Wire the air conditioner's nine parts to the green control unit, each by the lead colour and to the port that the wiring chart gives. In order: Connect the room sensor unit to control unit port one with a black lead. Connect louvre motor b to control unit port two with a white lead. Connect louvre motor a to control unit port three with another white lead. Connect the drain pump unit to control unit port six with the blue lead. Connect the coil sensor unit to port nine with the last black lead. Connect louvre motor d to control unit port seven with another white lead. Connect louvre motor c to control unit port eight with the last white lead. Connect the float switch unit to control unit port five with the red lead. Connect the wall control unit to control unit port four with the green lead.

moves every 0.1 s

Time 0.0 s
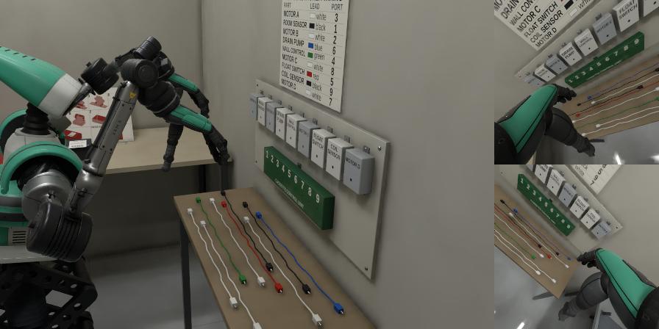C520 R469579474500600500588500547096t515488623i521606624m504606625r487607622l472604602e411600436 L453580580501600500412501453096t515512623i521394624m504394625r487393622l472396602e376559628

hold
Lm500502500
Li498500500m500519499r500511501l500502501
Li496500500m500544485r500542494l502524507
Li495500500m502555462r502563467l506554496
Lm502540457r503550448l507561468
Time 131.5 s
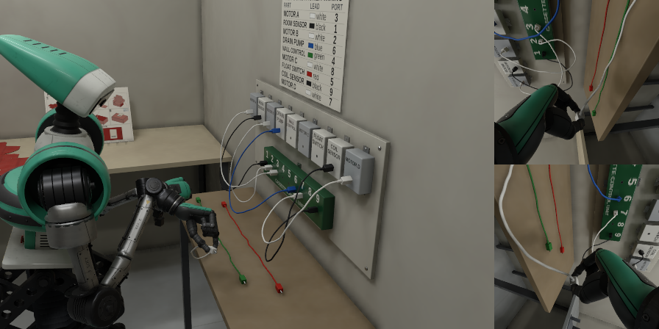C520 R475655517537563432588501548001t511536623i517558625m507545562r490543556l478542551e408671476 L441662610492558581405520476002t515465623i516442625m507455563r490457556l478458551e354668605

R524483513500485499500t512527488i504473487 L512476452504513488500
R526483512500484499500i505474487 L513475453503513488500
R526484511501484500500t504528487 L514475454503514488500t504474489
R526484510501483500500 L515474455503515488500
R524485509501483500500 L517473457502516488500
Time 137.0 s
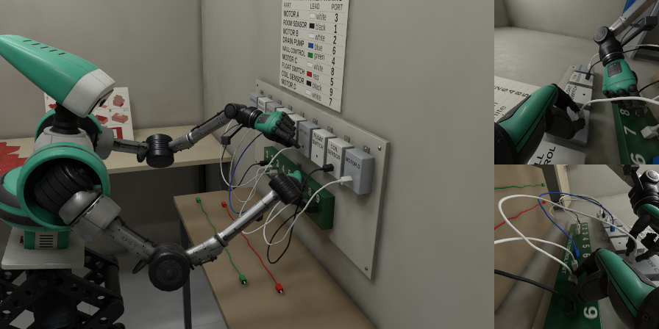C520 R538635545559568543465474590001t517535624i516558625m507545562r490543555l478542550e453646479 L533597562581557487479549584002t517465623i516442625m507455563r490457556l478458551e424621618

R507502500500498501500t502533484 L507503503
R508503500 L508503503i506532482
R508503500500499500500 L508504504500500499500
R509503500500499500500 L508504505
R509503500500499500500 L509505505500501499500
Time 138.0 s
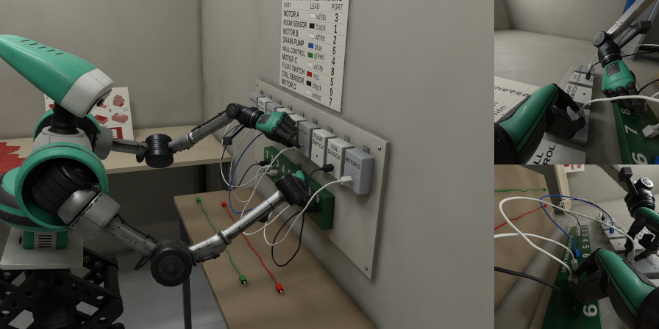C520 R539634544557568546461474588001t518536624i516559625m507545562r490543555l478542550e455644480 L533597562581556486481550585001t517465623i517442625m507455563r490457556l478458551e424621617

hold
R508504501500500500500t501532484
L508505504
hold
Lt500470486
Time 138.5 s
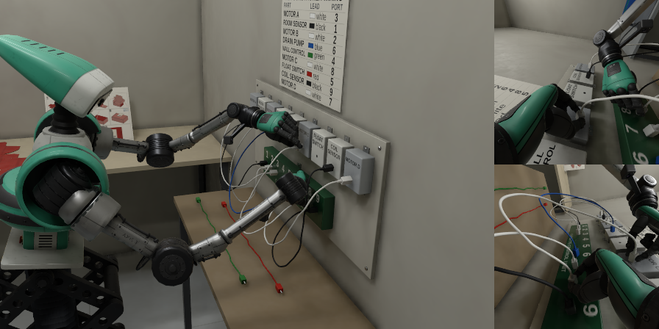C520 R540635545557568545461474588001t517536624i516559625m507545562r490543555l478542550e455643480 L534597562581557486480550585001t517465623i517442625m507455563r490457556l478458551e425621617

Rt500531485
R507503501500502500500t499529487i506469484 L507504503t500473488i505529485
R506502501500504500500t499527488i506471485 L507503502500498501500t500475489i505528486
R505501501500504500500t498526488i505472486 L505502502t499476490i505527487
R503501501t498525489i505472487 L504502502500499501500t499476490i505526487
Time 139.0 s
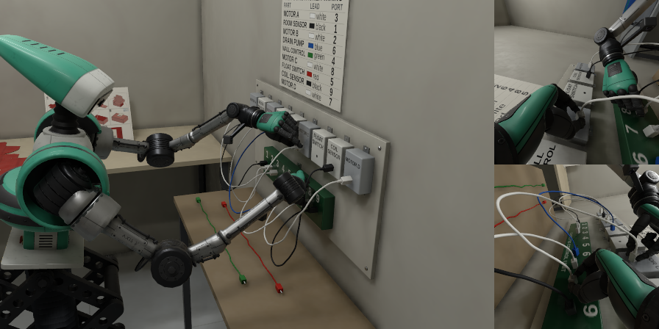C520 R540635545558569543464474590001t517536624i516559625m507545562r490543555l478542550e454644480 L534597562581557487478549584002t517465623i516442625m507455563r490457556l478458551e425620617

R502501501500502499500i505473487 L503502501t499476490
R501501501 L501501501500501500500t499477491i505525488
R499500500t499524490 L500501501
R498499500 L499500500
R498499500t499524490i504474488 L498500500
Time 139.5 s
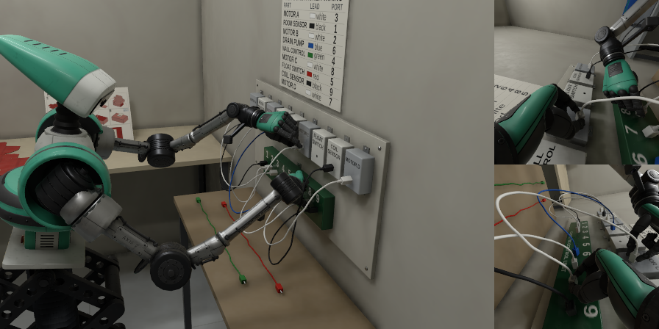C520 R539635545560568542465474590002t516535624i516559625m507545562r490543555l478542550e453646479 L534597562581558486479550584002t516466624i516442625m507455563r490457556l478458551e425621618

Rt498516494i503482493
Rt498511497i502487496
Rt499513495i501485494 L499499500
Rt500517494i502482493 Lt500478491i504524489
Rt500520492i503480491 Lt499486495i503516493
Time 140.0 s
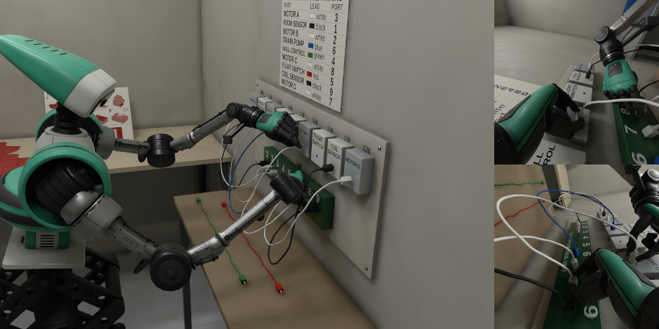C520 R539635545560568542465474590003t514534624i516558625m507545562r490543555l478542550e453646479 L534597562581558486479549584002t515466624i516442625m507455563r490457556l478458551e424621618

Rt501521492i504479491 Lt498491497i501511496
Rt501520493i504480492 L498499499t499488496i501514494
Rt502523491i504478490 Lt499491497i501511496
Rt502525490i502476489 L498498500
R498499501i502475488
